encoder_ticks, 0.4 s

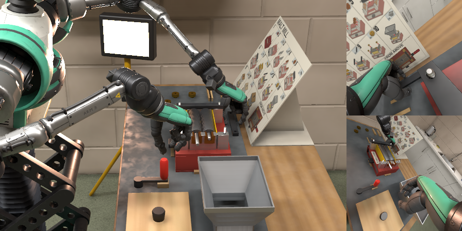R joints -27 82 44 132 89 -63 3, 414 -270 203, 0 0 -100, 82 57 0, 18, tips 15 31 124, 23 63 125, 6 64 125, -10 40 66, -21 39 60. L joints 104 34 -122 86 56 -44 76, 627 149 27, -1 0 -100, -100 -1 1, 18, tips 15 -24 125, 15 -70 125, 7 -44 74, -10 -41 66, -22 -39 60. Torso joints 214. Base. Camera 385 -1299 858, 3 87 -49, 100 -4 0
1742,2984,2548,3552,3058,1332,2082,18,15,31,124,23,63,125,6,64,125,-10,40,66,-21,39,60,3233,2434,661,3027,2682,1553,2908,18,15,-24,125,15,-70,125,7,-44,74,-10,-41,66,-22,-39,60,214,0,0,2048

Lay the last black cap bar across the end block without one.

1742,2987,2547,3550,3059,1334,2083,18,15,31,124,23,63,125,6,64,125,-10,40,66,-22,39,60,3230,2433,660,3024,2679,1555,2910,1,15,-30,125,15,-66,125,7,-43,74,-10,-41,66,-21,-39,59,214,0,0,2048
